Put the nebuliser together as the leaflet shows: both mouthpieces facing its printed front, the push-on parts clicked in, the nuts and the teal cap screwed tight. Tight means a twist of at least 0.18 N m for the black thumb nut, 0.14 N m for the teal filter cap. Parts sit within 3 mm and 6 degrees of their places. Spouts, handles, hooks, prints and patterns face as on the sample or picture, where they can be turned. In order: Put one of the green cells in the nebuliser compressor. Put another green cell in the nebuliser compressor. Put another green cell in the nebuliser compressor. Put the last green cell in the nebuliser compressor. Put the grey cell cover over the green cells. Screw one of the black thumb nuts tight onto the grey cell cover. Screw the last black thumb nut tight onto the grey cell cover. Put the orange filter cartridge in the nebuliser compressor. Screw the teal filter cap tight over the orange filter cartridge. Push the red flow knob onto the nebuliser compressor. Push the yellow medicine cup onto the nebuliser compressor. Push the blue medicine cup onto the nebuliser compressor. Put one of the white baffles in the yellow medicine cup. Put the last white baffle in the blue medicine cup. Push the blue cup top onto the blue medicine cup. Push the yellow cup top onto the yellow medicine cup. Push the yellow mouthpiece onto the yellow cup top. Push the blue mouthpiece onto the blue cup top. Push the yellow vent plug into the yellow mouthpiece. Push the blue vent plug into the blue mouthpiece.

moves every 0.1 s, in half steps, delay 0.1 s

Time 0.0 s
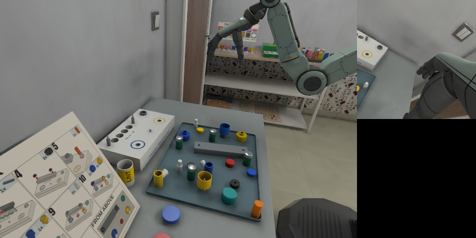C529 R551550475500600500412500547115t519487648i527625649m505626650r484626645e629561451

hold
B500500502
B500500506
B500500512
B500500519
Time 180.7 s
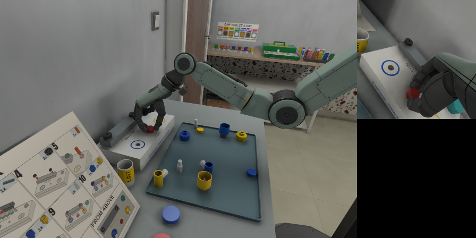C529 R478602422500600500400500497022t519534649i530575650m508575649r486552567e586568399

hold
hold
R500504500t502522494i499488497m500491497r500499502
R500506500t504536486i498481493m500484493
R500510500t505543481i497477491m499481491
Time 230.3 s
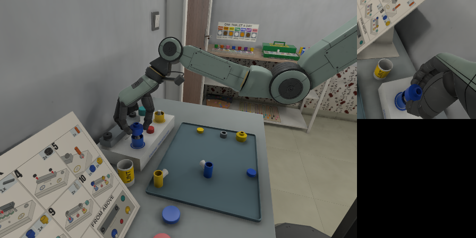C529 R470590400500600500407500463035t520528649i531582650m509582650r487552567e579546395

R501518497
R500516500
R500512500
hold
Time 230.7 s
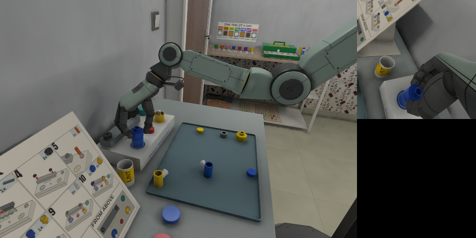C529 R470594400500600500407500463035t520528649i531582650m509582650r487552567e579547395

hold
R500504500t501515496i499494498m499492497r500499501
R500506500t502529491i498487496m499486494r500499502
R500510500t504543483i497480493m499479491r500499501
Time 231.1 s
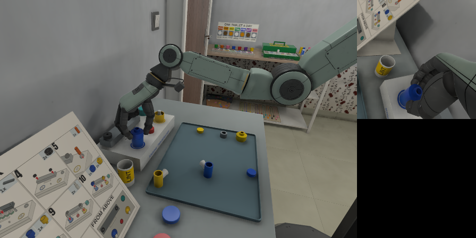C529 R470595400500600500407500463034t520529648i531581649m508582650r487552568e579547395

R500514500
R500520500t504543484i498479494m499479492r500500499
R500528500r500501499
R500534500t504542483
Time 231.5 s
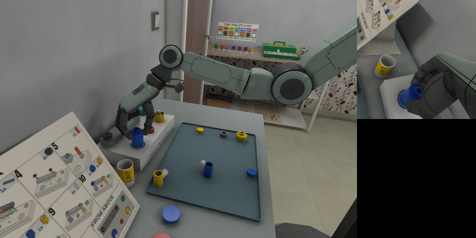C529 R470595400499600500407499463032t520530648i531581649m508581649r487551568e579547395

R500538500
R500542500
R500544500
hold
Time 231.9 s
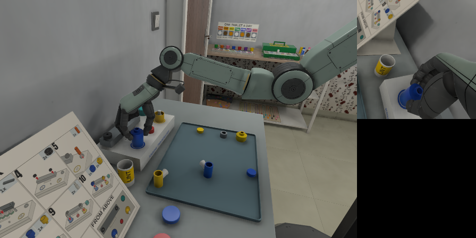C529 R470596400498600500407498463032t520529648i532579649m508580648r487552568e579547395

hold
hold
R502522499
R502504499
R500498500
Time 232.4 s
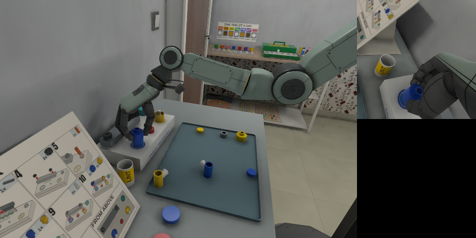C529 R470595400499600500407499463032t520529648i532580649m508580649r487552568e579547395

R500496500
R502494499
hold
R500496500
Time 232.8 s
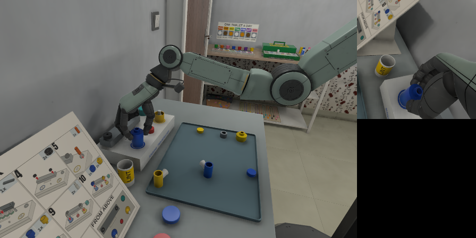C529 R470595400500600500407500463032t520529648i532580649m508581649r487552568e580547395

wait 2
R500498500t502523494i498490497m500489496
R500500500t500499500i500499500m500499500
Ri500501500m500501500
R502500499499496498500
Rt500501500i500501500m500501500
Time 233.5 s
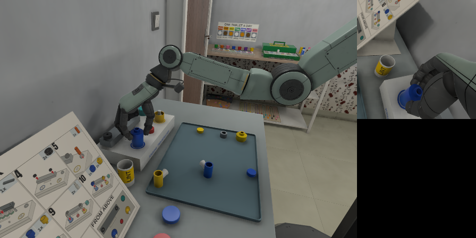C529 R470595400500600500407500462036t520526648i532581650m508582649r487552568e579547395

Rt500500499i500501500m500501500
Rt500496500i500505500m500505500r500500501
R500502500t500493500i499509500m500510500r500498505
R500502500r500497508
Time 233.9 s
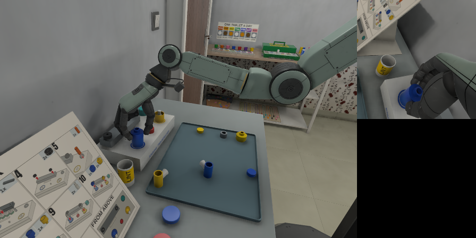C529 R470595400500600500408500461042t520524648i532585650m508585649r487552568e579546395

Rt500500501i499502500m500502500r500497508
R500488500t500500501i500501500m501500500r500499506
R502468499t500501500m500499500r500500504
R512452505
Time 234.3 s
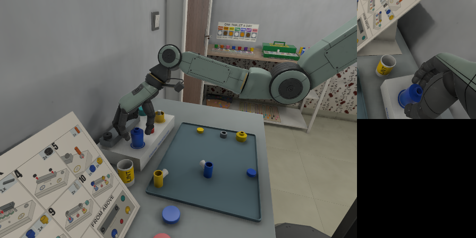C529 R470593400500600500408500461050t520521649i531590650m508591649r487549578e579546395

R530446510
R558458518
R586480528
R605502535
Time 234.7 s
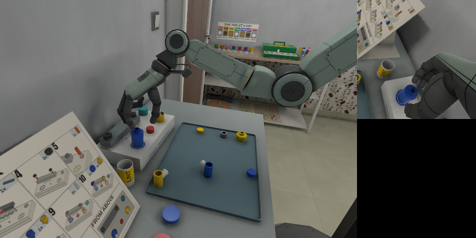C529 R479583403499600500408499461050t520521649i531591650m508591649r487549579e587552396

R612514537
R614520536499502498500
R614520536
R614520536
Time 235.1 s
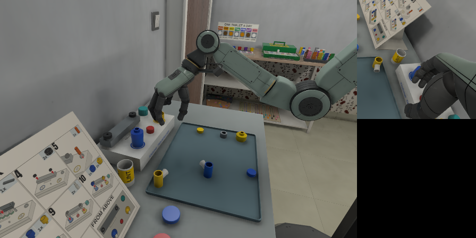C529 R501586410499600500407499462050t520521649i531591650m508591649r487549579e601561396

R614520536
R614520536
R614520538
R614520538
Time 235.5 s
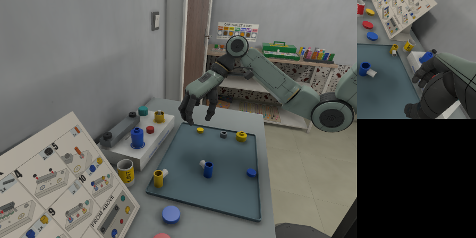C529 R529590419499600500407499462050t520521649i531591650m508591649r487549579e623569392

R614520536
R611520535501500497500
R607518534
R595520529
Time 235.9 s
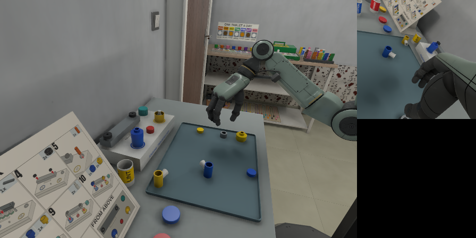C529 R550593426499600500407499462050t520521649i531591650m508591649r487549579e634571388

R579524526
R554530519
R528536510
R509528503
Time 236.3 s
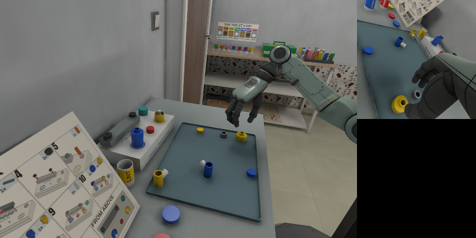C529 R567598432499600500407499463050t520521649i531591650m508591649r487549579e641572383

R503512501
R501502502500502500500
hold
R500500500
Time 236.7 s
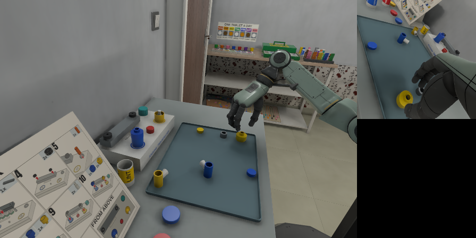C529 R569602432500600500407500463050t520521649i531591650m508591649r487549579e642572381

R500508500
R500518500
R499528498
R499534498
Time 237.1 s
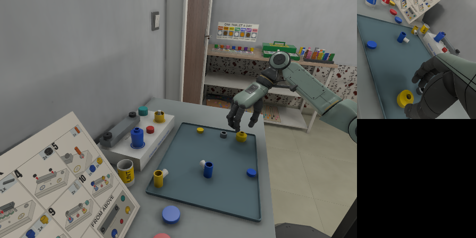C529 R569605432500600500407500463050t520521649i531591650m508591649r487549579e642572381

R500536500
R500532500
R500526500
R500522500
